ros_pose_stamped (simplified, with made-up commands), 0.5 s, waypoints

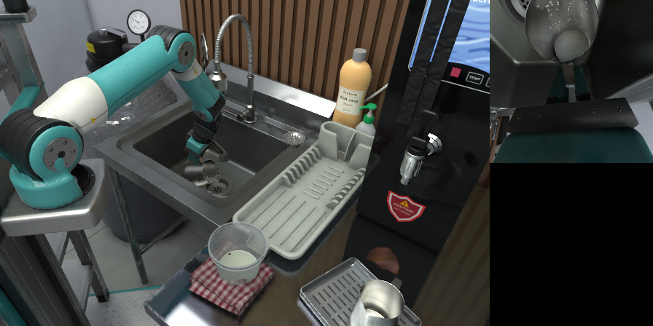R 489 324 774, -28 21 -94, -58 -81 0, 14. Camera 515 -694 1554, 11 77 -63, 99 -14 0
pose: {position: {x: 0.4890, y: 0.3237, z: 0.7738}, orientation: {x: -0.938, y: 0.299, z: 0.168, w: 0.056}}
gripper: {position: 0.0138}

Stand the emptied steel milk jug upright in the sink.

pose: {position: {x: 0.5260, y: 0.3245, z: 0.7426}, orientation: {x: -0.980, y: 0.190, z: -0.067, w: -0.009}}
gripper: {position: 0.0000}
